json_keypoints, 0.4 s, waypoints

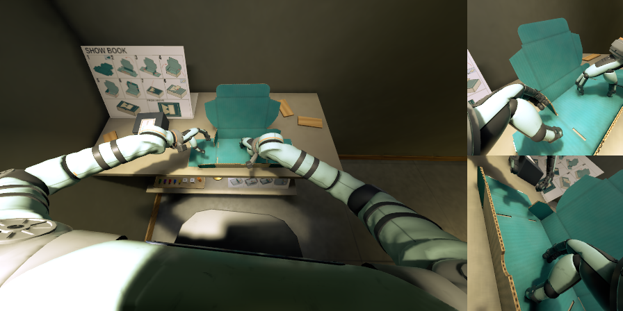R 443 -14 15, 1 0 -100, 82 58 1, 60, tips 13 3 105, 18 75 105, 4 76 105. L 426 155 81, -5 -52 -86, -98 18 -5, 45, tips 13 -11 105, 18 -68 105, 3 -69 105. Base. Head 6 56. Camera 105 7 603, 47 5 -88, 10 -100 -1
{"right": {"points": [441.7, -14.2, 134.6, 410.2, -37.0, 14.3, 475.2, 9.2, 14.9], "thumb": [12.7, 3.2, 104.5], "index": [18.0, 75.3, 105.2], "middle": [3.6, 75.8, 105.1]}, "left": {"points": [431.4, 216.9, 183.7, 393.6, 160.9, 79.3, 457.4, 149.2, 82.6], "thumb": [12.8, -10.5, 104.5], "index": [17.7, -67.6, 105.2], "middle": [3.3, -68.6, 105.3]}, "base": [0.0, 0.0, 0.000], "head": [0.097, 0.982]}

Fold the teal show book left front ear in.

{"right": {"points": [442.2, -14.4, 123.7, 410.2, -36.8, 3.6, 474.3, 8.9, 3.9], "thumb": [13.8, 6.9, 105.5], "index": [18.0, 75.0, 105.2], "middle": [4.5, 79.6, 107.2]}, "left": {"points": [403.3, 195.3, 191.1, 366.4, 158.2, 78.3, 426.1, 132.8, 86.1], "thumb": [13.0, -10.4, 104.5], "index": [17.7, -67.3, 105.9], "middle": [3.4, -67.9, 105.4]}}
